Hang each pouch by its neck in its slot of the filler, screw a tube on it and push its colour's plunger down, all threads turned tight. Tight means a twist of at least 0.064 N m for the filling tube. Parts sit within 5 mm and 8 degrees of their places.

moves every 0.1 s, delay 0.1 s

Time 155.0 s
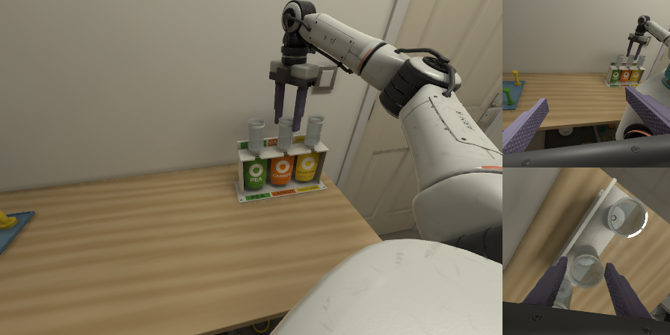C536 R529567395500600500576500435062e571524338 L437512200502534594597475507128e441560111 E457536

R500500500501449500500e502496499
R500500500500449500500
R499499500500449500500
R500500500500449500500
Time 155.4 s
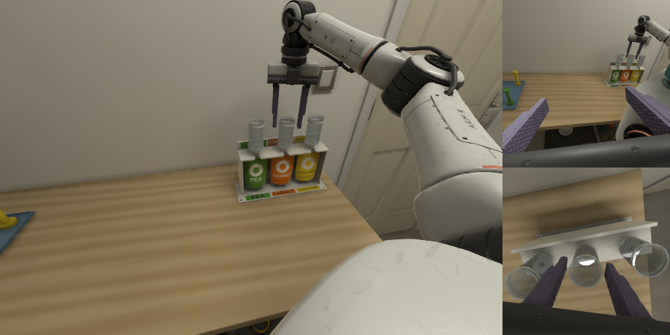C536 R529566395500600500600500507062e571523338 L437512200502534594597475507128e441560111 E457536

R500501500500449500500
R500500500500449500500
R500500500500449500500
R500500500500450500500
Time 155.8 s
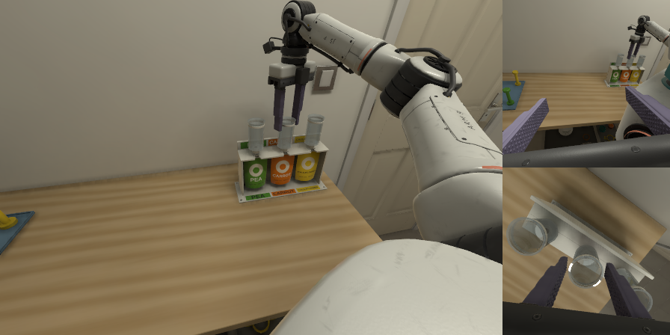C536 R529566395500600500566500575062e571524338 L437512200502534594597475507128e441560111 E457536

R500500500500450500500
R500500500500449500500
R500500500500449500500
R500500500500449500500e501497499
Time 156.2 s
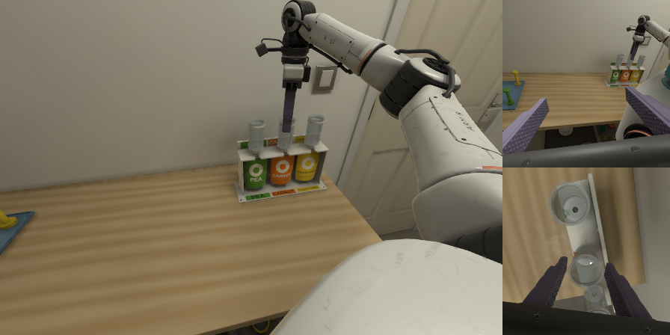C536 R529567395500600500496500600062e571525338 L437512200502534594597475507128e441560111 E457536

R500500500500449500500
R500500500500449500500
R500500500500449500500
R500499500500452500500
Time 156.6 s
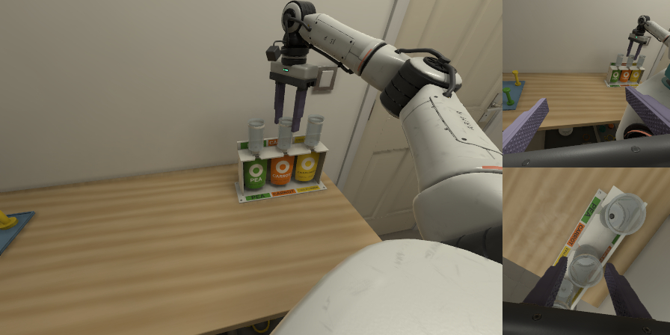C536 R529567395500600500427500568062e571524338 L437512200502534594597476507128e441560111 E457536

R500495500500468500500
R500489499500485499500
R497481499500489499500
R492476499500486500500
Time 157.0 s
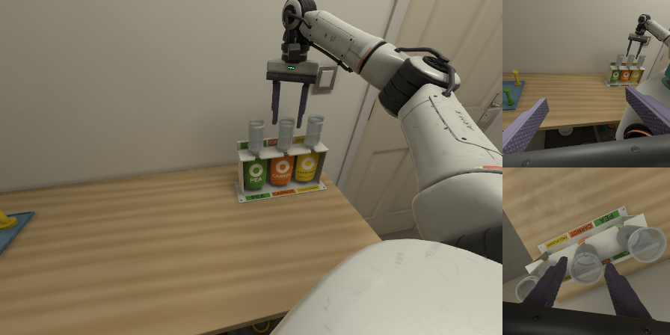C536 R529563395500600500405500532062e569522338 L437512200502534594597476507128e441560111 E457536

R483481497500484500500
R474489494500483500500
R467496493500482500500
R465500492500481500500
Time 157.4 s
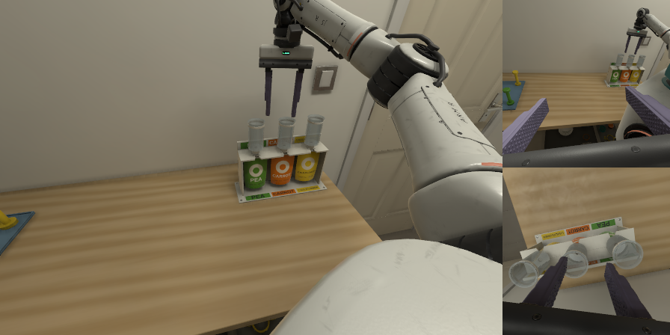C536 R520556393500600500400500507062e561519339 L437512200502534594597476507128e441560111 E457536

R467504493500481500500
R473507494500482500500
R483514496500484500500
R492520498500487501500
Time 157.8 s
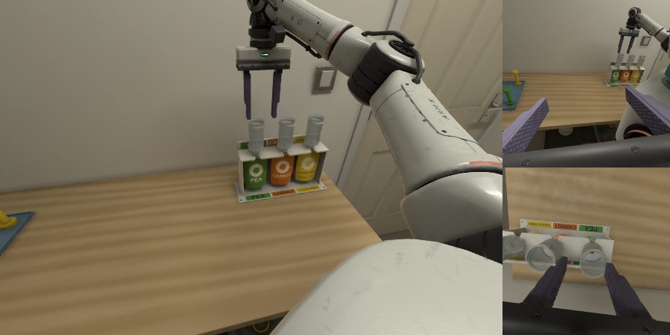C536 R507559390500600500402500479062e555520340 L437512200502534594597475507128e441560111 E457536

R498517500500490501500
R500511501500494500500
R499505500500497500500
hold
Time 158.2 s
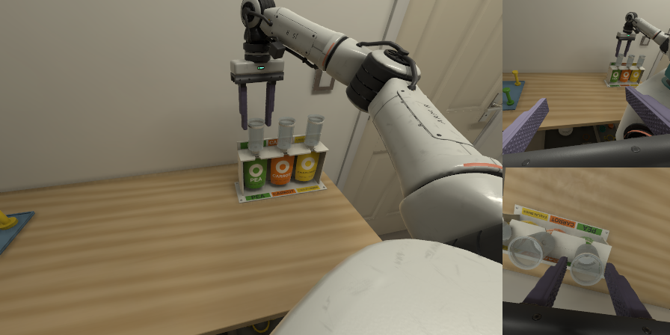C536 R506565390500600500406500467062e556522340 L437512200502534594597476507128e441560111 E457536

hold
hold
R501500500
R501501500501500500496
hold
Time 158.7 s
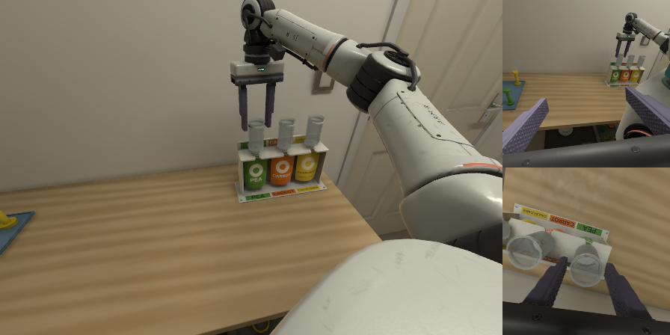C536 R506565390500600500406500466062e557522340 L437512200502534594597475507128e441560111 E457536

R500500500
hold
R500500500499500500496
hold
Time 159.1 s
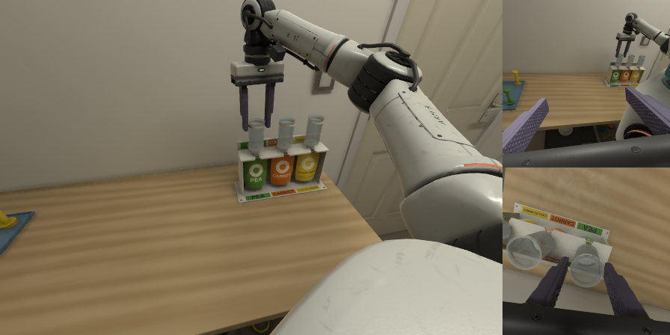C536 R506565390500600500406500466055e557522340 L437512200502534594597475507128e441560111 E457536

R500500500500500500496
hold
R500500500500500500496
hold
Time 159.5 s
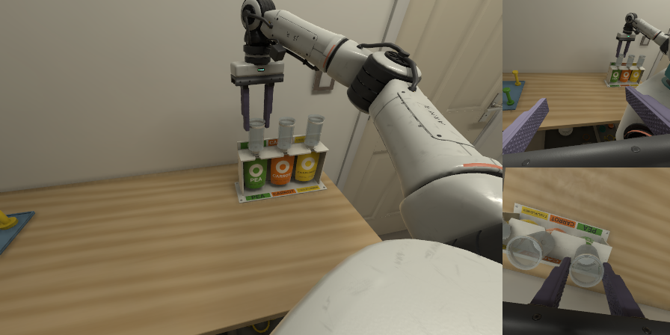C536 R506565390500600500406500466050e557522340 L437512200502534594597475507128e441560111 E457536

R500500500500504500496
R500500500500523500500e501497499
R500501500500542500500
R499501500500551500500
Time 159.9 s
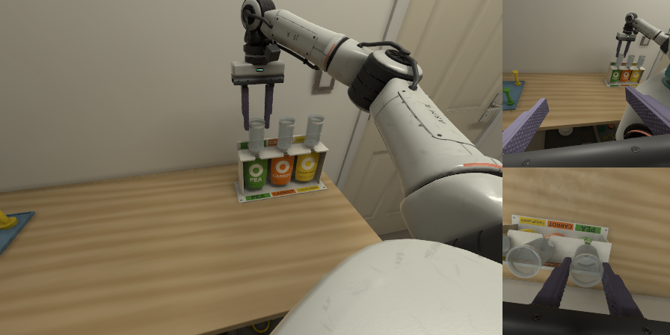C536 R506565390500600500400500499050e557522340 L437512200502534594597476507128e441560111 E457536

R499501500500552500500
R500501500500552501500
R500501500500553501500
R499501500500553501500
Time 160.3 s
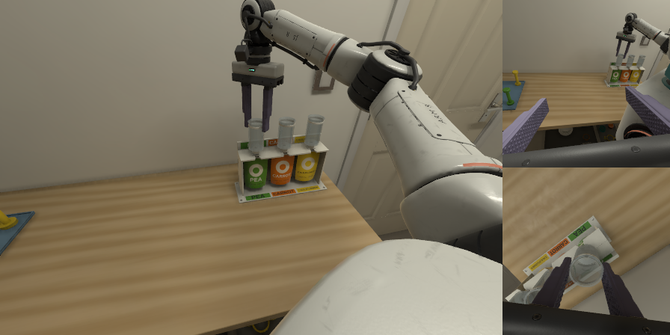C536 R506565390500600500429500571050e557522340 L437512200502534594597476507128e441560111 E457536

R499501500500553500500e501497499
R500501501501553500500
R500501501501553500500
R500501501500553500500
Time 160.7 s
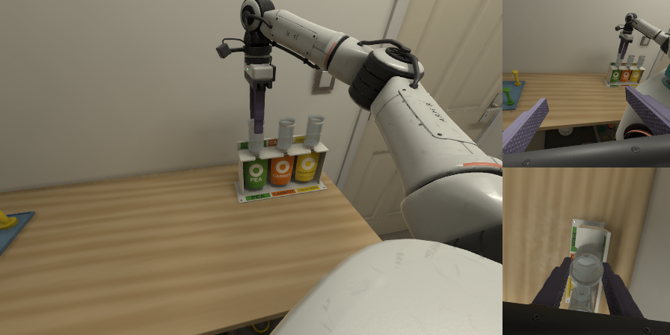C536 R506566390500600500502500600050e557521340 L437512200502534594597475507128e441560111 E457536

R500501501500553500500
R500501500501552500500
R500501500501552500500
R500501501500553500500
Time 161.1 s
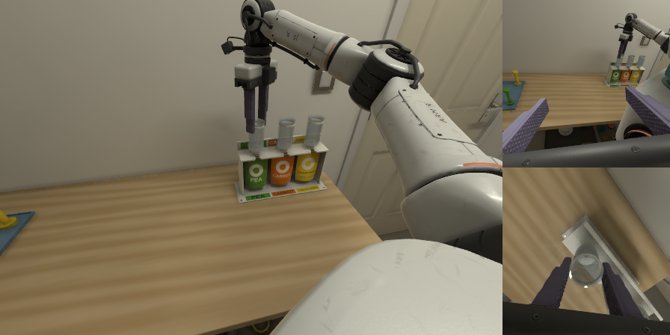C536 R506566390500600500573500568050e557521340 L437512200502534594597476507128e441560111 E457536

R500501501500553500500e500496499
R500501500500553500500
R500501500500553500500
R500501500500553500500
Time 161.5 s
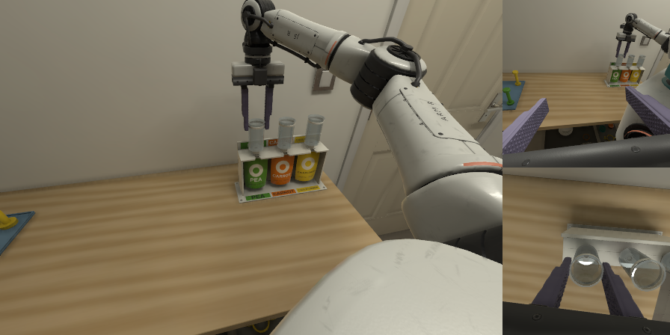C536 R506566390500600500600500494050e557520340 L437512200502534594597476507128e441560111 E457536

R500501500500553500500
R500501500500553500500
R500501501500553500500
R500501501500553500500
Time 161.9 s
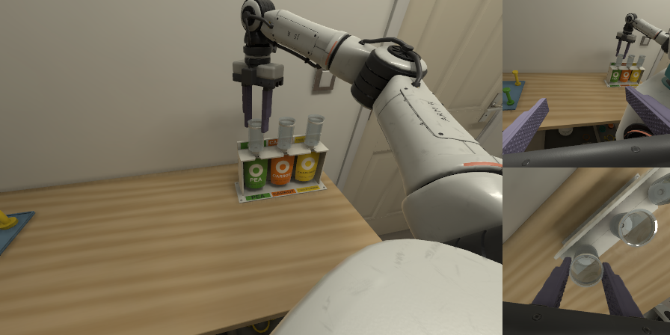C536 R506566390500600500565500424050e557520340 L437512200502534594597475507128e441560111 E457536

R500501500500553500500
R500501500500552500500e501497499
R500501500500549501512
R500501500500531501500
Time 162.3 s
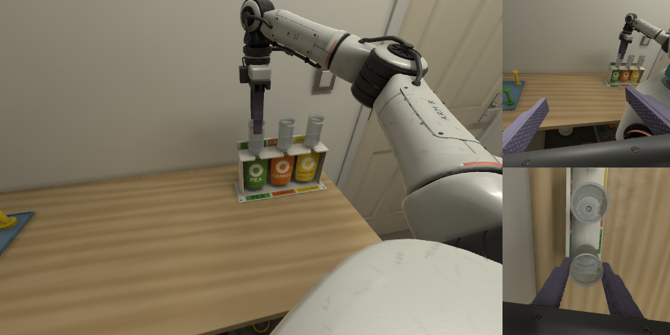C536 R506566390500600500493500400050e558520340 L437512200502534594597475507128e441560111 E457536

hold
hold
hold
R500500500500500500500
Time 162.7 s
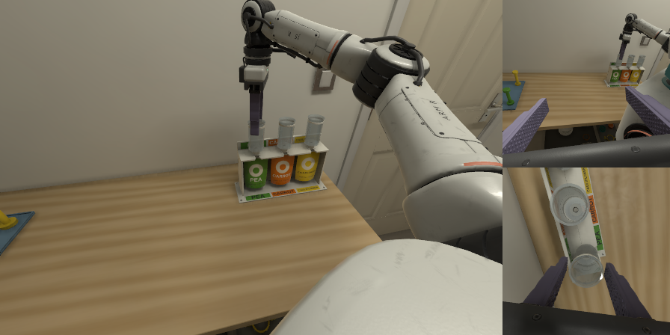C536 R506566390499600500484500401062e558520340 L437512200502534594597475507128e441560111 E457536

R500500500500497500500
R500500500500478500500
R500500500500458500500
R500500500500449499500
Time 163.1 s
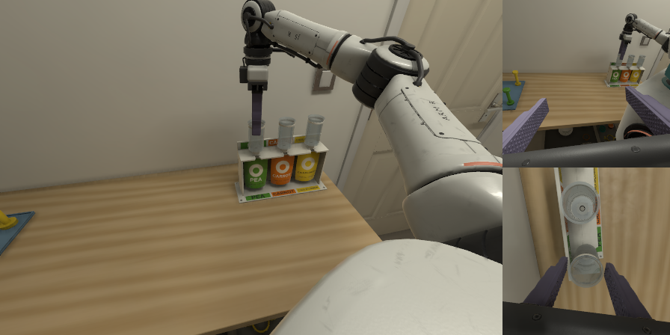C536 R506566390499600500516500401062e558520340 L437512200502534594597475507128e441560111 E457536

R500500500500447499500
R500500500500447500500
R500500501500447500500
R500500501500447500500
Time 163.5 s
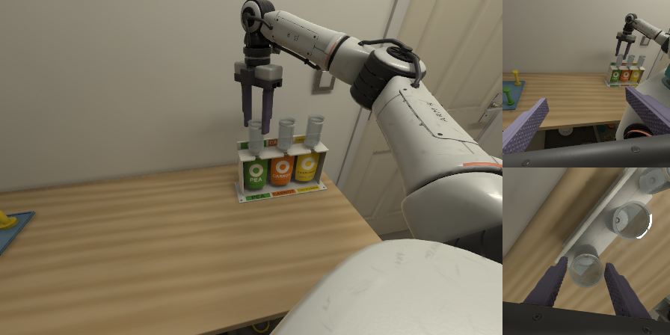C536 R506566390500600500582500443062e557521340 L437512200502534594597475507128e441560111 E457536

R500500500500447500500e501498499
R500500499500447500500
R500500500501447500500
R500500500500447500500
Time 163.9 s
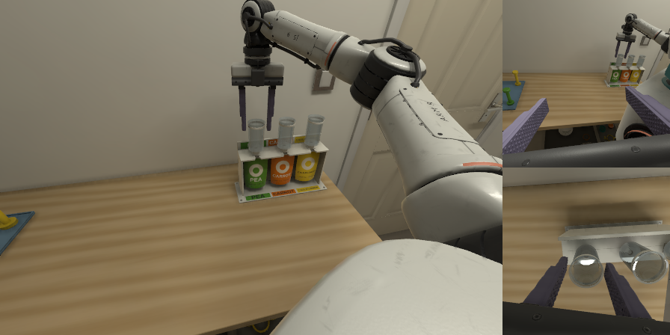C536 R506566390500600500598500520062e558521340 L437512200502534594597475507128e441560111 E457536

R500500500500448500500
R500500500500448500500
R500500500500447500500
R500500500500447500500
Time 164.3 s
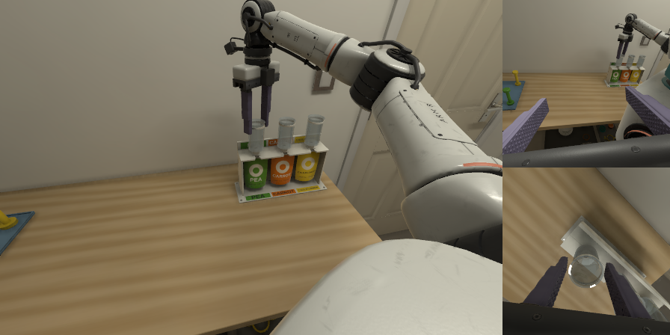C536 R506566390500600500554500584062e558522340 L437512200502534594597475507128e441560111 E457536

R500500500500447500500
R500500500500447500500
R500500500500448500500e501497499
R500500500500448500500
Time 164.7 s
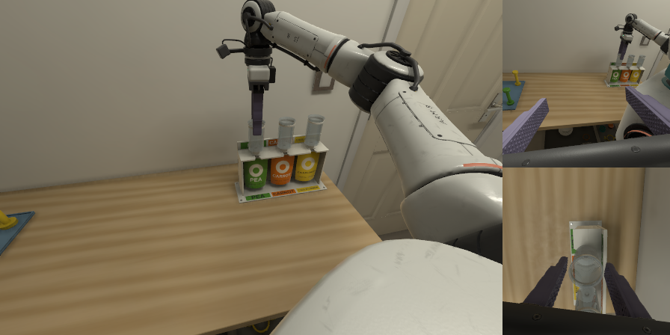C536 R506566390500600500477500597062e558522340 L437512200502534594597475507128e441560111 E457536

R500500500500447500500
R500500500500447500500
R500500501500447500500
R500500500500447499500
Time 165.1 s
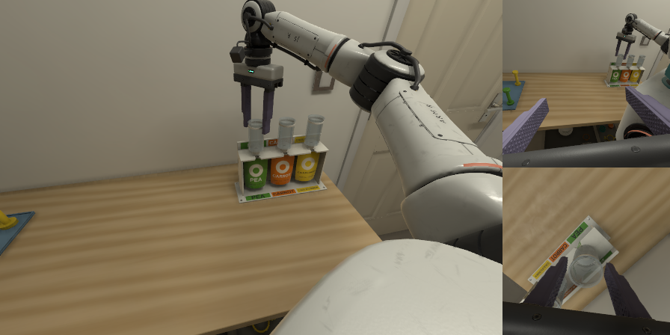C536 R506566390499600500414499551062e558522340 L437512200502534594597475507128e441560111 E457536

R500500500500447499500
R500500500500447500500
R500500500500451500500
R500500500500470500500
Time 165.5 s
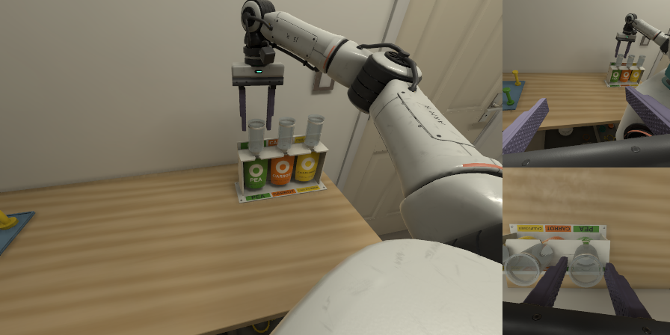C536 R506566390500600500403500475062e557523341 L437512200502534594597476507128e441560111 E457536

R500500500500490500500
hold
hold
R500500500500500500496
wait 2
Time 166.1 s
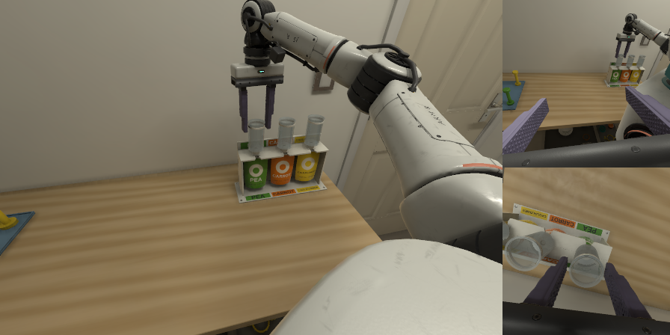C536 R506566390500600500406500466062e557523341 L437512200502534594597475507128e441560111 E457536

R500500500500500500496
hold
R500500500500500500496
hold
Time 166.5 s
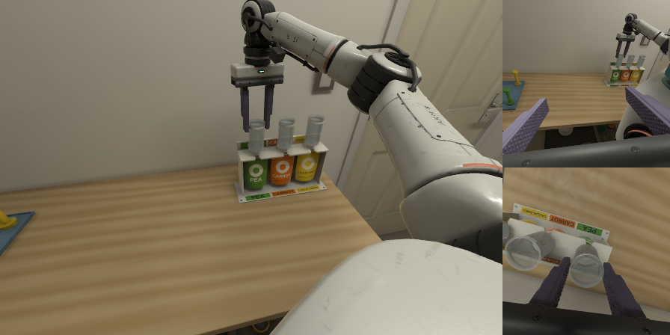C536 R506566390500600500406500466050e557523341 L437512200502534594597475507128e441560111 E457536

R500500500500500500496
hold
R500500500500500500496
R500500500500512500500
R500500500500533500500
R500500500500548500500e501497499
